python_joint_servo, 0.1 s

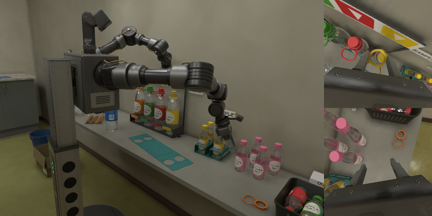R joints 103 63 -124 95 -65 -23 -5, 529 -588 184, 26 -37 -89, -81 -58 0, 69. L joints 125 -5 -122 80 -71 12 17, 640 65 397, 45 22 -87, 43 -90 0, 49. Torso joints 780. Base. Camera -311 -1148 629, 57 78 -27, 81 -58 4
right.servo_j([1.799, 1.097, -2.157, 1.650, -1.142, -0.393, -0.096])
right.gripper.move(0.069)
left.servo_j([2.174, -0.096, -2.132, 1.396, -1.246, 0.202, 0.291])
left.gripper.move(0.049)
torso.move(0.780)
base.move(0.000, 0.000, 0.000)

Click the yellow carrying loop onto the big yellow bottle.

right.servo_j([1.724, 1.150, -2.155, 1.538, -1.033, -0.400, -0.201])
left.servo_j([2.147, -0.161, -2.157, 1.281, -1.241, 0.227, 0.255])
left.gripper.move(0.039)
torso.move(0.777)
